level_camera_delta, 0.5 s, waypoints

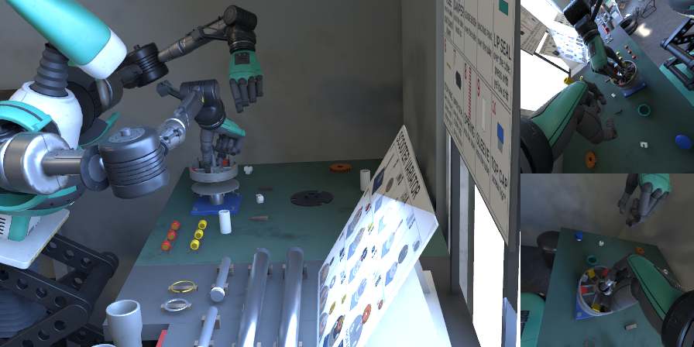R -136 526 1646, -20 97 14, 53 -2 85, 16, tips 15 25 124, 16 67 125, 7 45 63, -10 43 56, -22 42 51. L -77 453 1791, 1 100 0, -1 0 100, 17, tips 17 -25 106, 17 -70 108, 7 -43 74, -10 -40 66, -21 -39 60. Base. Camera 626, -2 32 95, 100 7 0

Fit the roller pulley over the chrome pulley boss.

R500507500500500500485t504522493i502478493m500500500r500500500l501500500 L500500500500500500501t501500500i500500500m500500500r500500500l500500500 B500500500
